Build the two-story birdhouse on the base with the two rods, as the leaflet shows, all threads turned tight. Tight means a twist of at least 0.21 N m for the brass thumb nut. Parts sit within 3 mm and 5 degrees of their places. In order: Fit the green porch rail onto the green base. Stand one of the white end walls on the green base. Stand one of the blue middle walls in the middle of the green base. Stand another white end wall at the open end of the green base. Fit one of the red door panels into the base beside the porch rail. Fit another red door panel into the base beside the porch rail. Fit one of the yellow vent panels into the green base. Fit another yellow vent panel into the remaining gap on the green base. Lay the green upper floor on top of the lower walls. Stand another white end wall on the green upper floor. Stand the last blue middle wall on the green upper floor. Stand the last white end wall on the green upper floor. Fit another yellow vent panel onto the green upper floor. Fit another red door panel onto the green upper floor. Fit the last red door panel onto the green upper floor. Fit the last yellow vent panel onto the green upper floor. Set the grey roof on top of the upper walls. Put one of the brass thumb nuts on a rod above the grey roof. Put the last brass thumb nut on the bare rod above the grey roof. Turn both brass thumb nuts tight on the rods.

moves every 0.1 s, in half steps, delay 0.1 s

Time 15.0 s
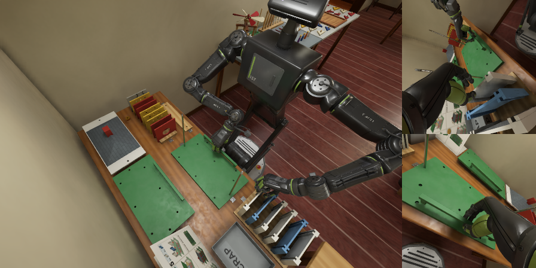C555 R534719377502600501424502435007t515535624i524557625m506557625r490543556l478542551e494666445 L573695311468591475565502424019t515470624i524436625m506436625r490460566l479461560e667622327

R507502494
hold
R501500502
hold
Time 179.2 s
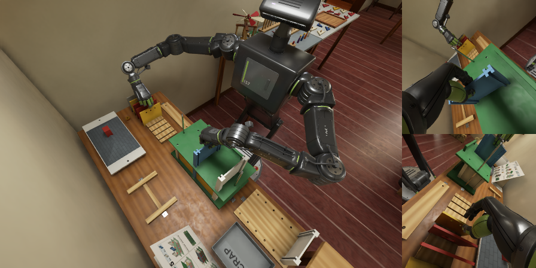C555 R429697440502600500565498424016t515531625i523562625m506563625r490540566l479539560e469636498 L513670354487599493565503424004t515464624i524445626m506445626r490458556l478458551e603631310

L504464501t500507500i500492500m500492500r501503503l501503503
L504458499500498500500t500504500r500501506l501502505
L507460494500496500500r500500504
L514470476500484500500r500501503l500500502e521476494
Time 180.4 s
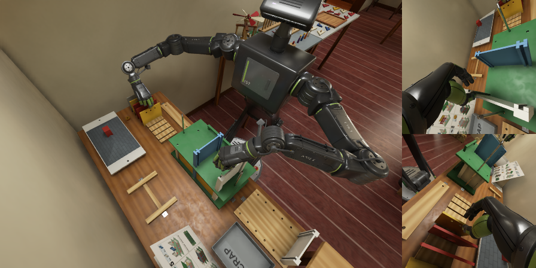C555 R429697440502600500565498424016t515531625i523562625m506563625r490540566l479539560e469636498 L528658324494598484599504484020t515471624i524436626m506436625r490460566l479461559e629622309

L573518415496426499500
L579526421496426499500e540496512
L584530426497424497500
L586530428497424497500
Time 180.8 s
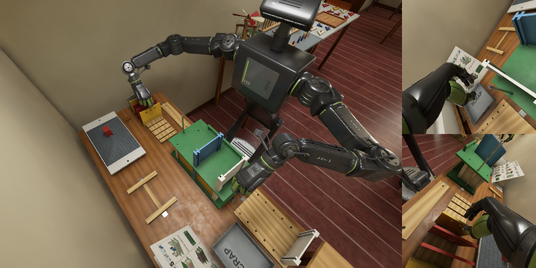C555 R429697440502600500565498424016t515531625i523562625m506563625r490540566l479539560e469636498 L545662302505598480589504545020t515471624i524436626m506436625r490460566l479461559e640622312

L586530426497426497500
L585530424499426496500
L585530422499424496500
L585532424499424496500
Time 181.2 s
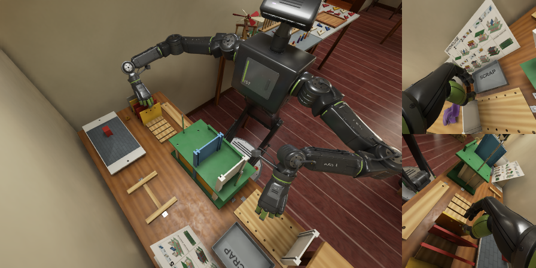C555 R429697440502600500565498424016t515531625i523562625m506563625r490540566l479539560e469636498 L564668286517598486551504586020t515471624i524436626m506436625r490460566l479461559e646623314

L586536428501424496500
L586544432501424496500e486510495
L585550436501426496500e480508493
L584556443501428496500
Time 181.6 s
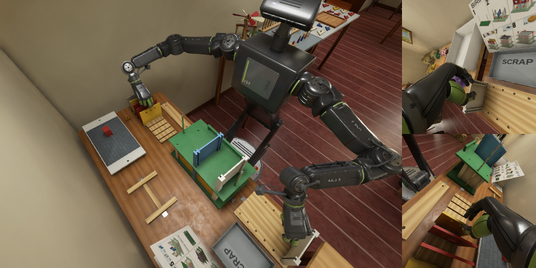C555 R429697440502600500565499424016t515531625i523562625m506563625r490540566l479539560e469636498 L582676270524597498496503600020t515471624i524436626m506436625r490460566l479461559e645626314

L582560449501430498500
L570558461501440498500
L556548471501454498500
L537534482500470500500
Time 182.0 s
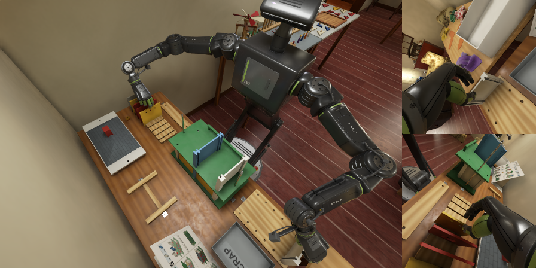C555 R429697440502600500565499424016t515531625i523562625m506563625r490540566l479539560e469636498 L600689259524596512448503585020t515471624i524436626m506436625r490460566l479461559e641629313

L521522492500484500500
L510512497500492500500
L504504501
hold
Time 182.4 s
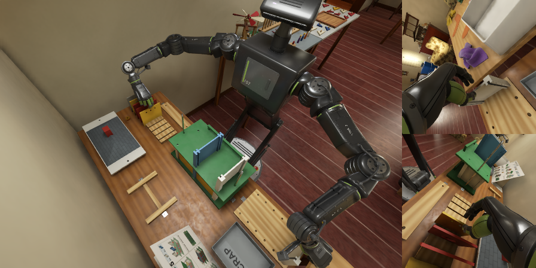C555 R429697440502600500565499424016t515531625i523562625m506563625r490540566l479539560e469636498 L605695256522596516435502576020t515471624i524436626m506436625r490460566l479461559e639632313

L502498501
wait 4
L501498502
L499498502
hold
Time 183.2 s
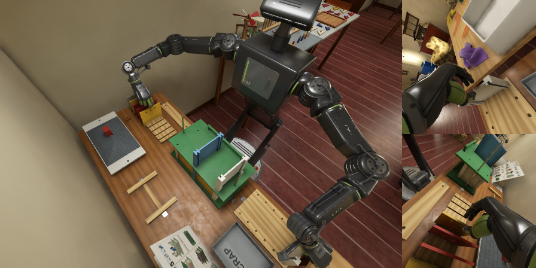C555 R429697440502600500565499424016t515531625i523562625m506563625r490540566l479539560e469636498 L605695256522596516435503576020t515471624i524436626m506436625r490460566l479461559e639632313

hold
hold
L501504502
L499514502
L499524502
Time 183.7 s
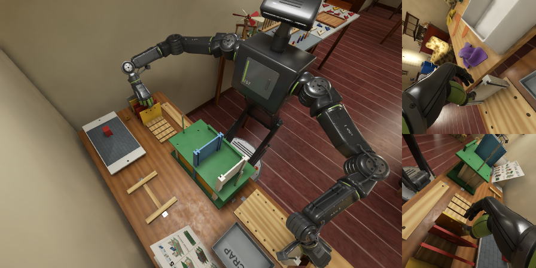C555 R429697440502600500565499424016t515531625i523562625m506563625r490540566l479539560e469636498 L605696256522596516435502576020t515471624i524436626m506436625r490460566l479461559e639632313

L499532502
L501534502
L501532502
L502520501
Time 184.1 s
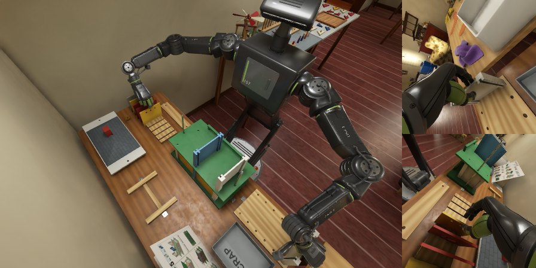C555 R429697440502600500565499424016t515531625i523562625m506563625r490540566l479539560e469636498 L604702257522596516435502576020t515471624i524436626m506436625r490460566l479461559e637635313

L502508501
hold
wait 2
Lt500495500i500506500m500505500
hold
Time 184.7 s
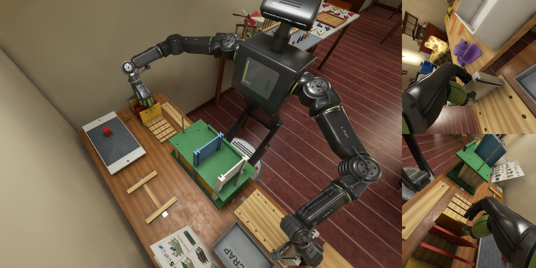C555 R429697440502600500565499424016t515531625i523562625m506563625r490540566l479539560e469636498 L604705257522596516435503576020t515471624i524436626m506436625r490460566l479461559e636636313

Lt500495500i500506500m500505500
Lt500496500i499506500m500506500
Lt500496500i500506500m500505500
Lt500496500i500507500m500506500
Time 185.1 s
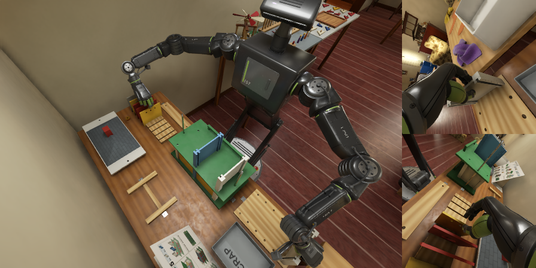C555 R429697440502600500565499424016t515531625i523562625m506563625r490540566l479539560e469636498 L604705257522596516435503576008t515465624i524443626m506442626r490460566l479461559e636636313

Li500503500m500506500
Lt500495498i499504498m500502498
L502500501t501489496i498505497m499503497r500500497l500499498
Lt502484494i498504497m499503497l501500497
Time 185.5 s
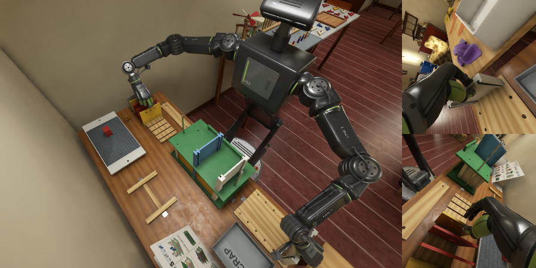C555 R429697440502600500565499424016t515531625i523562625m506563625r490540566l479539560e469636498 L604705257522596515435503576003t515465625i524447626m507447626r490460566l479461559e636636313

Lr500500497l501499497
Li499506496r500500497l501499498
Lt502487496i499507497r500500497l500500498
Lt502488496m500505498r500500497l500500498
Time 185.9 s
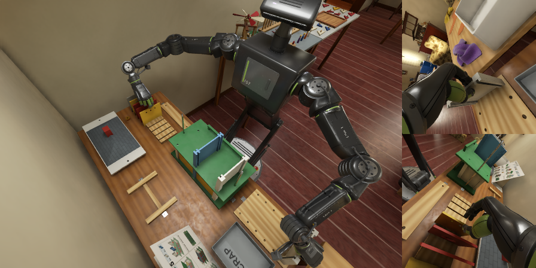C555 R429697440502600500565499424016t515531625i523562625m506563625r490540566l479539560e469636498 L604706257522596516435503576001t515463624i523446626m506446625r490460562l479460556e636636313

hold
L501488502r500499497l500499498
L501474502
L500464500500502500500
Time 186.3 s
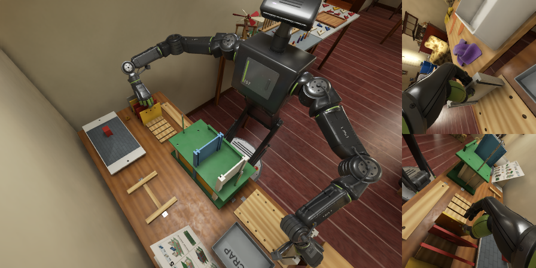C555 R429697440502600500565499424016t515531625i523562625m506563625r490540566l479539560e469636498 L604705257522596516435503576001t515463624i524446626m506446625r490460559l479460554e637636313

L498460501r500499498l500499498
L480462511500508500500e499482496
L453466525499520498500
L427468538499532498500r499498499
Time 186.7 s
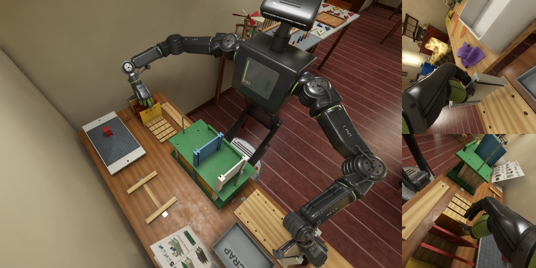C555 R429697440502600500565499424016t515531625i523562625m506563625r490540566l479539560e469636498 L602697257522596515437503578001t515463624i524446626m506446625r490459557l478458551e638633312

L406468550502542499500
L393466555502548499500
L391464556499550498500e454496489
L391466558500550500500e452492490
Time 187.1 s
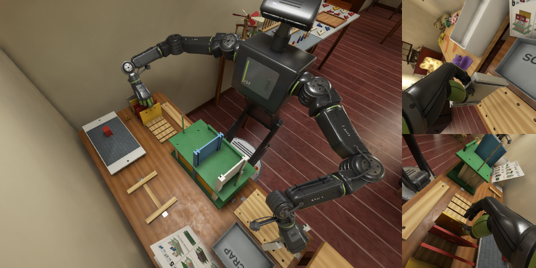C555 R429697440502600500565499424016t515531625i523562625m506563625r490540566l479539560e469636498 L583691267527596508462503593001t515463624i524446626m506446625r490457556l478458551e633632311

L393464557502552499500e448490491
L395464557502552499500e448492493
L395464557502552499500e443490494
L395462557502554499500
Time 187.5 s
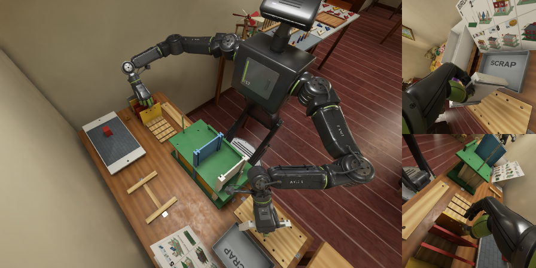C555 R429697440502600500565499424016t515531625i523562625m506563625r490540566l479539560e469636498 L562684277529596498496503600001t515463624i524446626m506446625r490457556l478458551e623630309

L397460556500554500500
L399460558500554500500
L400460559502552499500e439482504
L400462561502552499500e436480507
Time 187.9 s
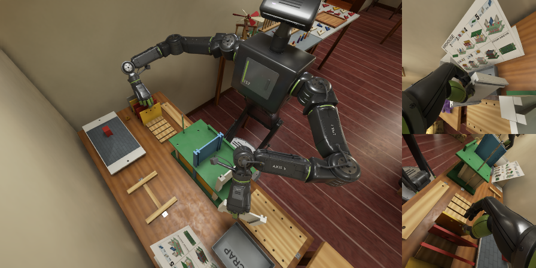C555 R429697440502600500565498424016t515531625i523562625m506563625r490540566l479539560e469636498 L539676289527595487535502594001t515463624i524446626m506446625r490457556l478458551e610628309

L400462561502550501500e437486510
L401464563502548501500e433484513
L406466566501546502500
L415472576500546500500
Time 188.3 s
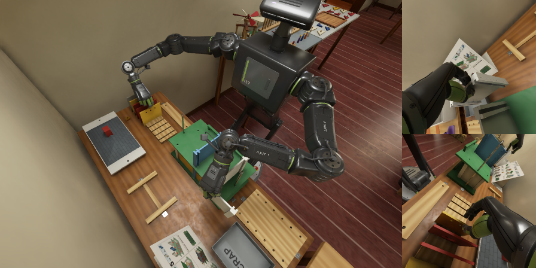C555 R429697440502600500565498424016t515531625i523562625m506563625r490540566l479539560e469636498 L516668302522595479568501573001t515463624i524446626m506446625r490457556l478458551e596623311

L423468584501548502500
L438478593502552499500
L454484601502556499500e467492515
L469486610501560502500e473496513
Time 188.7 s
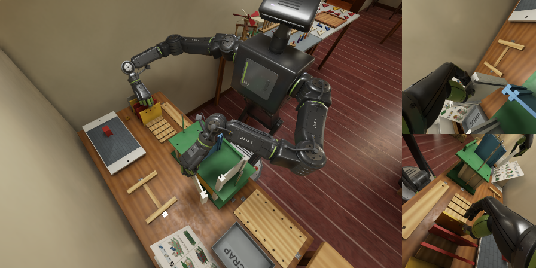C555 R428697440502600500565498424016t515531625i523562625m506563625r490540566l479539560e469636498 L495662322513595472592499540001t515463624i524447626m506446625r490457556l478458551e583622316

L483490614501562502500e482498509
L496496617502564499500
L505498621502564499500
L511498619502564499500
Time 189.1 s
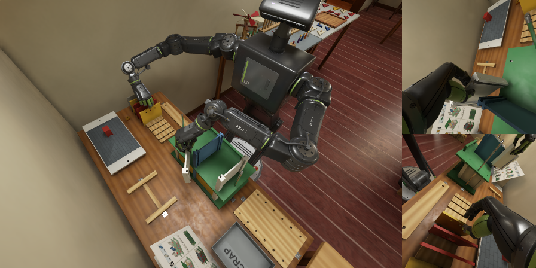C555 R429698440502600500565498424016t515531625i523562625m506563625r490540566l479539560e469636498 L489661347499595470600499494001t515463624i524447626m506446625r490457556l478458551e579621318

L517502618502564499500
L519502611502560499500
L521504602502556499500
L518506582502546501500e479504514
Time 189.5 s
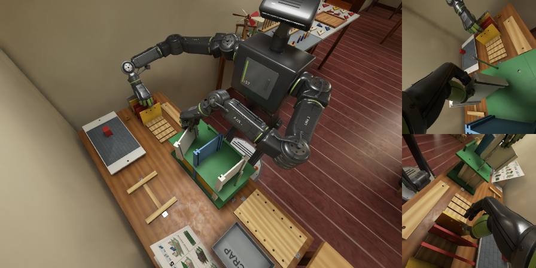C555 R429697440502600500565498424016t515531625i523562625m506563625r490540566l479539560e469636498 L491662373487596474586498449001t515463624i524447626m506446625r490457556l478458551e574623321

L514506560502534501500e483506513
L512504538500522500500e486504510
L510502522500512500500
L506504509500506500500
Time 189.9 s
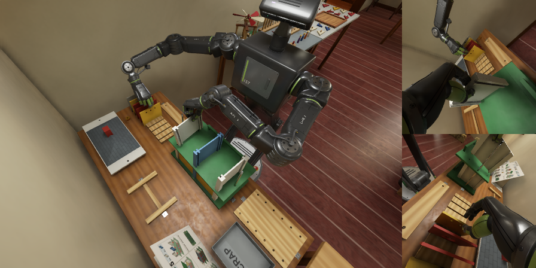C555 R429697440502600500565498424016t515531625i523562625m506563625r490540566l479539560e469635498 L494663387480596479570498428001t515463624i524447626m506446625r490457556l478458551e570624324

L503500505
hold
hold
hold
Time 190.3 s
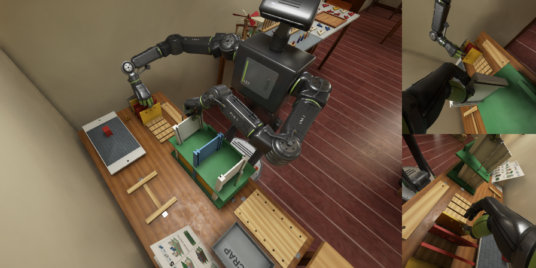C555 R429697440502600500565498424016t515531625i523562625m506563625r490540566l479539560e469636498 L494664389480596479567498425001t515463624i524447626m506446625r490457556l478458551e570625324

hold
hold
L506496498
hold
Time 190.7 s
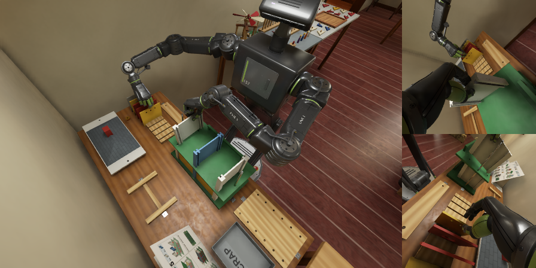C555 R429697440502600500565498424016t515531625i523562625m506563625r490540566l479539560e469636498 L494664389480596479567498425001t515463624i524447626m506446625r490457556l478458551e570625324

L504498499
hold
hold
L503504497500500508500
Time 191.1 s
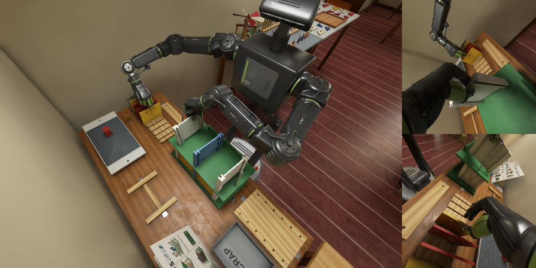C555 R429697440502600500565498424016t515531625i523562625m506563625r490540566l479539560e469636498 L494664389480596479567498425001t515463624i524447626m506446625r490457556l478458551e570625324

L503510495500500515500
L503510495500500515500
L503506497499500513500
L504504499
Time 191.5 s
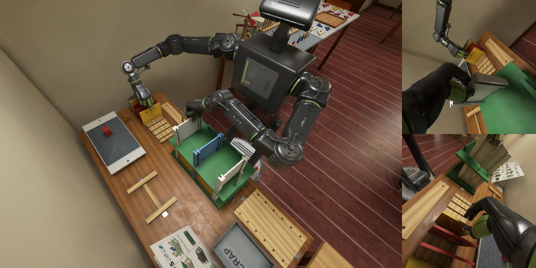C555 R429697440502600500565498424016t515531625i523562625m506563625r490540566l479539560e469636498 L494666388471594479567504425001t515463624i524447626m506446625r490457556l478458551e573628322

L502500501499500502500
hold
hold
hold
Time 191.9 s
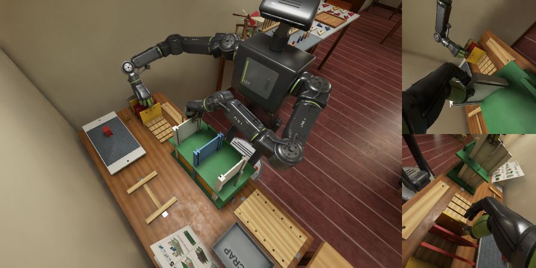C555 R429697440502600500565498424016t515531625i523562625m506563625r490540566l479539560e469636498 L494667388470593479566505425001t515463624i524447626m506446625r490457556l478458551e573629322

hold
hold
L504502501501500502500
L504506501499500502500
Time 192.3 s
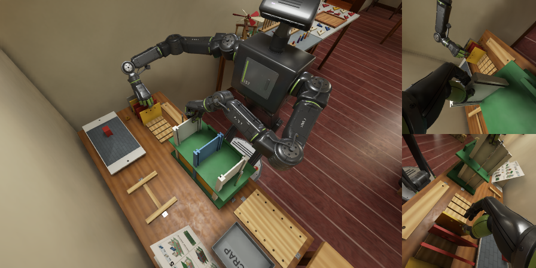C555 R429697440502600500565498424016t515531625i523562625m506563625r490540566l479539560e469636498 L494667388469593479566505425001t515463624i524447626m506446625r490457556l478458551e573629322

L506508500499500502500
L504506501
L504508499
L504508499
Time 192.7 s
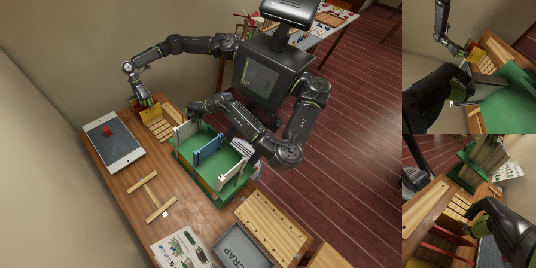C555 R429697440502600500565498424016t515531625i523562625m506563625r490540566l479539560e469636498 L494669388468592478566505425001t515463624i524447626m506446625r490457556l478458551e574630322

hold
L502500501
hold
hold
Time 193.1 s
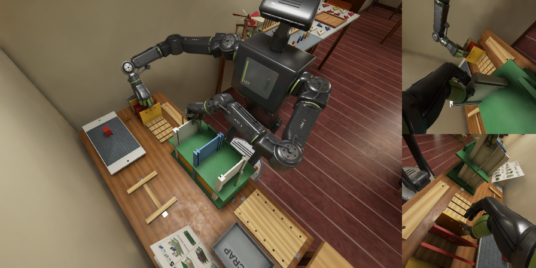C555 R429697440502600500565498424016t515531625i523562625m506563625r490540566l479539560e469636498 L494670388468592478566505425001t515463624i524447626m506446625r490457556l478458551e574631322

hold
R504514499
R504532499498500501500
R502542499
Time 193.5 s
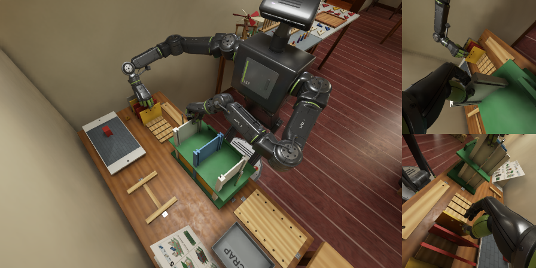C555 R429699440502600500565498424016t515531625i523562625m506563625r490540566l479539560e469636498 L494670388468592478566505425001t515463624i524447626m506446625r490457556l478458551e574631322

R500544500
R502530499
R504512499
R504502501
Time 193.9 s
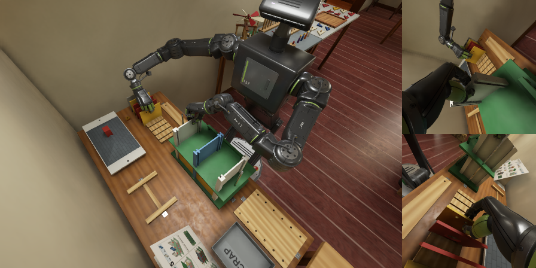C555 R428708440502600499565498424016t515531625i523562625m506563625r490540566l479539560e469640495 L494670388468592478566505425001t515463624i524447626m506446625r490457556l478458551e574631322

R504498501
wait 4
R504496499
hold
R504496499
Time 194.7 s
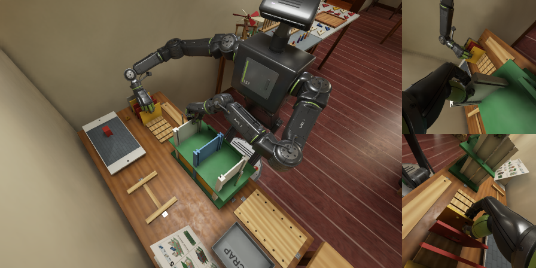C555 R429708439502600499565498424016t515531625i523562625m506563625r490540566l479539560e469640495 L494670388468592478566505425001t515463624i524447626m506446625r490457556l478458551e574631322

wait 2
Rt500506500i500495500m500495500
hold
Rt500506500i500494500m500495500 Lt502488496i498508497
Rt500505500i500494500m500495500
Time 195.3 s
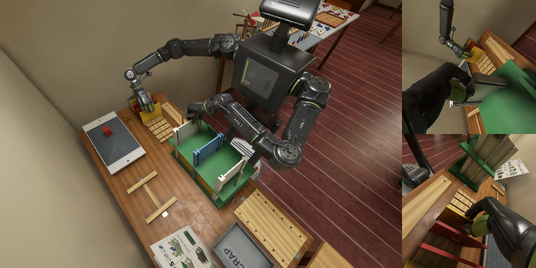C555 R429708439502600499565498424007t515536625i523558626m506559625r490540566l479539560e469640495 L494670388468592478566505425001t515463624i524447626m506446625r490457556l478458551e574631322

Rt500505500i500494500m500495500
Rt500502500i500497500m500495500
Rt500505498i500497498m500499499
Rt501511496i499495498m500497498r500500499l500500499
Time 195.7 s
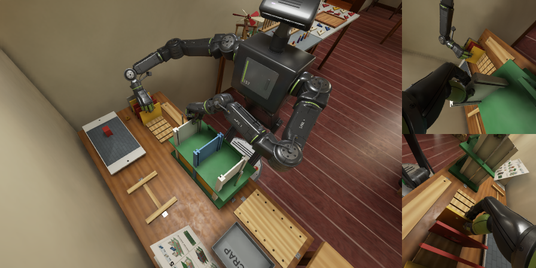C555 R429708439502600499565498424002t515537625i524554626m506554626r490540566l479539560e469640495 L494670388468592478566505425001t515463624i524447625m506446625r490457556l478458551e574631322

Rt502516494i498493497m499495497r500500497l501500497
Rt502516494i498492497m499493497
Ri498491497r500500497l501501497
Rr500500497l501500498
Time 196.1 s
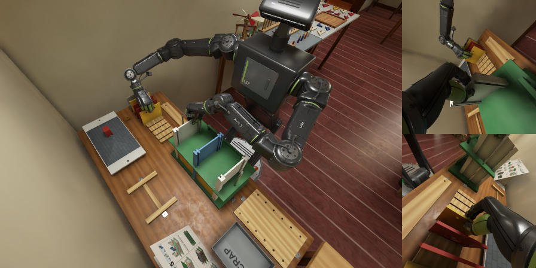C555 R429708439502600499565498424000t515539624i524554626m506555625r490540563l479539557e469640495 L494670388468592478566505425001t515463624i524447625m506446625r490457556l478458551e574631322

Rt501515495l500500498
Rr500500497l500500498
hold
R502494501m500494497r500501497l500501498 Lt502491497i498506498m500504498
R504482501 Lt501497499i499502499m500501499
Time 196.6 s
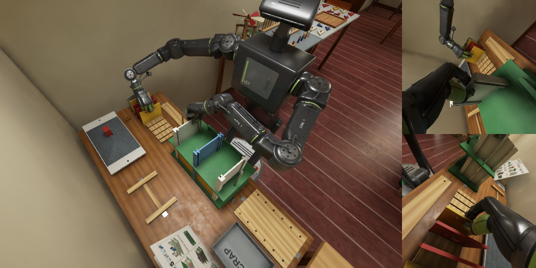C555 R429708439502600499565498424000t515539625i524554626m506554625r490540560l479540554e469640495 L494670388468592478566505425001t515463624i524447625m506446625r490457556l478458551e574631322

R504466499 L504496499t500501500i500499500m500499500
R504450499r499501498l500501498 L504494499t500503500i500497500m500497500
R504442499 L504492499t500505500i500495500m500495500
R505448497500502500500 L504480501t500508500i500489500m500491500r500502504l501502502
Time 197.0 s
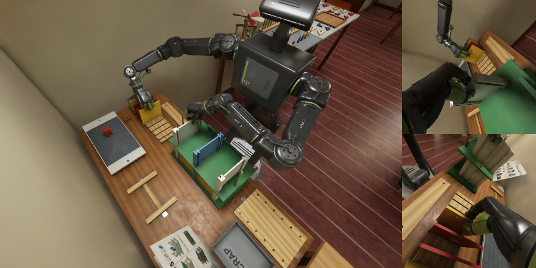C555 R429704439502600499565498424000t515539625i524554626m506554625r490541558l479541552e469638497 L494670388468592478566505425004t515464624i524445626m507445625r490457556l478458551e574631322

R508458492500506500500r500502499 L504468501t500505500i500492500r500501504l501503503
R516458467498514499500 L504460501r500502507l500502505
R524454442493526498500 L505460497l500501504
R533448421491536496500 L512470484502496499500r500500504
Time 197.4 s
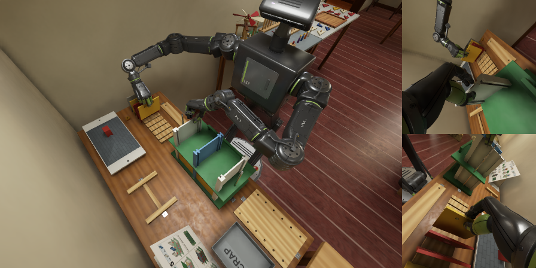C555 R430694438502600499562498422000t515540624i524553626m506555625r490542556l478541551e470635500 L494665388468592478566505425020t515471624i524436626m507436625r490459559l479461554e574628322

R540442407491542496500e503482512 L524478467501490498500r500500502l501500502
R542440402489544497500 L541482437503482495500r500500502l501500502
R540440401487544497500 L556482415505476495500r500500502
R538440401487542499500 L563484403506470492500l500500502
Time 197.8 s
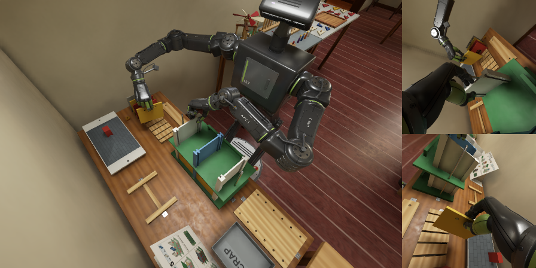C555 R437681417503600491534490407000t515540624i524553626m506555625r490543556l478541551e470632502 L499659380472593477572505431021t515471624i524436626m507435625r490459564l479461558e580625318

R536438402487538499500 L565484400506468492500r500500501e595484467
R534438402487536499500 L567484400506468492500
R535438404488534501500 L567484400507468494500
R537436405488530501500 L569484399509466494500
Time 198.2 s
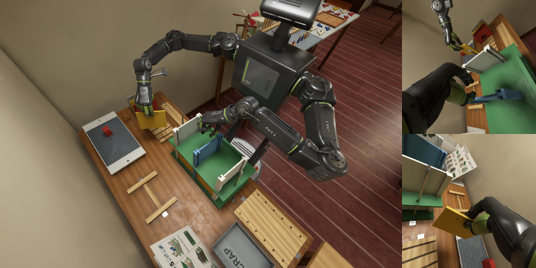C555 R444670397500598483509483402000t515540624i524553626m506555625r490543556l478541551e468631497 L511656361480595477585504447021t515471624i524436626m507435625r490459566l478461560e601622310

R542436408486528502500 L569484399509466494500
R550438414488528503500 L569488399507464494500
R560440420488528503500e483492428 L568492397507464496500
R571444425488528503500t503514495m499493496e485490421 L566496398510464497500
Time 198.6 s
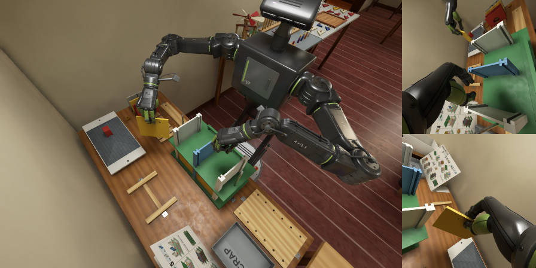C555 R453655374493596474486473405000t515540624i524553626m506555625r490543556l478541551e464630485 L528653336491597480596503474021t515471624i524436626m507435625r490459566l478461560e623621309

R583450431488530503500 L566498396510464497500e581494518
R593454436488530503500 L566502396510464497500
R598456441489530505500 L563506394510462499500
R604464448489530505500 L564510396513460501500
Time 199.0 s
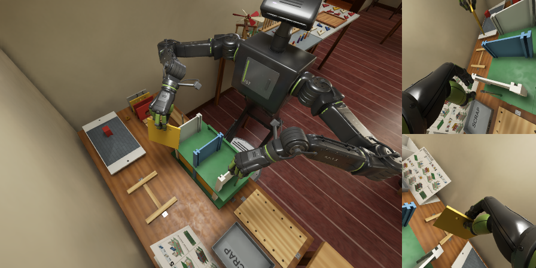C555 R470644358485594469467465412000t515540624i524554626m506555625r490543556l478541551e462629466 L542653313498599486600503501021t515471624i524436626m507435625r490459566l478461560e642620313

R610468453489530505500 L564508398513458501500
R611472458491530506500e540478361 L559510410513460501500
R612476462491528506500e560472358 L551510420511466501500
R610480469491526506500e570458372 L539508442506476500500
